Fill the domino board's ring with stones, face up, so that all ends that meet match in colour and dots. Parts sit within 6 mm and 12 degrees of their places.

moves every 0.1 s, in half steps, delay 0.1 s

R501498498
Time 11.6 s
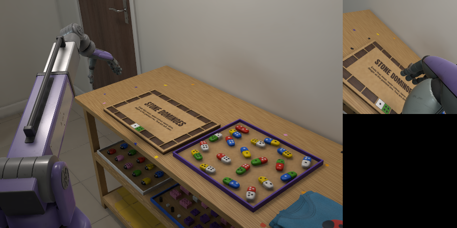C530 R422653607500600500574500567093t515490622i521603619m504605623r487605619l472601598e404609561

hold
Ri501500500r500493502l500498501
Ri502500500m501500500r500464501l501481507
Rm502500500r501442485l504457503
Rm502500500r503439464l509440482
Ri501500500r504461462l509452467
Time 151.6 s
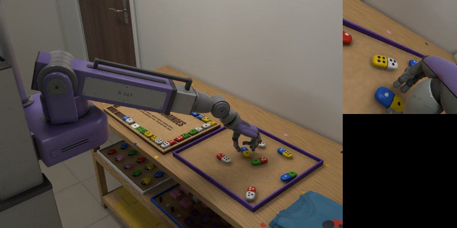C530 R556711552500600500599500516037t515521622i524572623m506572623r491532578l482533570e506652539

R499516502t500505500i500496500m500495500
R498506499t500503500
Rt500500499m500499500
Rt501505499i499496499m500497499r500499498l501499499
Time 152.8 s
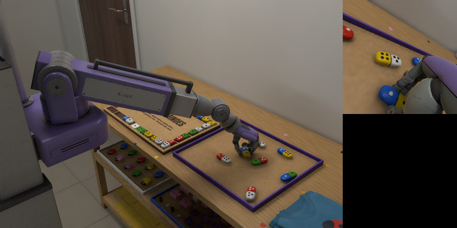C530 R556715552500600500599500515024t515526622i524564623m506565623r492529571l484530561e507655540

Rr500499496l500500498
hold
Rr500500496l500501498
hold
R499494502
R499484502t502512497r500500497
R493460508
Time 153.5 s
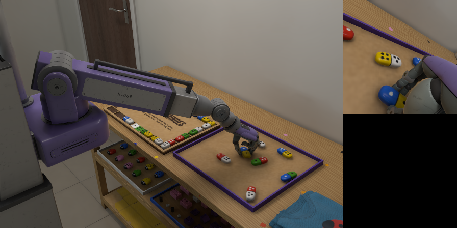C530 R556715552500600500599500515024t515525622i524564623m506565623r492529566l483531557e507655540

R488440518500498500500
R475436541500494500500
R460446565500492500500
R446466591500490500500
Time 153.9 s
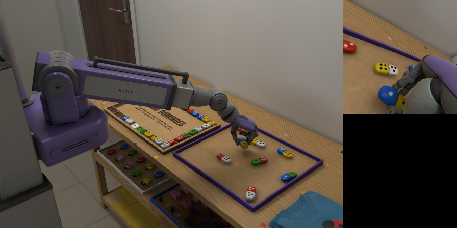C530 R555706555500600500599500516024t515525622i524564623m506565623r492529564l483531556e504646543

R438486605502490501500
R433496614502488501500
R430498617502488501500
R428500616502488501500
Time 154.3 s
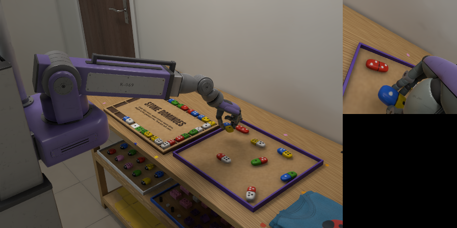C530 R541700578500600499597500524024t515525622i524564623m506565623r492529564l483531556e493642558

R428500616502488501500
R427500617502488501500
R425498617502488501500
R424500618502488501500
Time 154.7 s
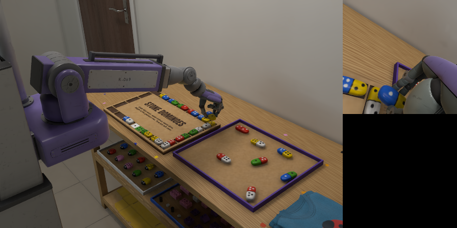C530 R526700602500600499595500532024t515525622i524564623m506564623r492529564l483531556e482642576

R424500618502486501500
R426500615502486501500
R425498614502488501500
R422500615502488501500
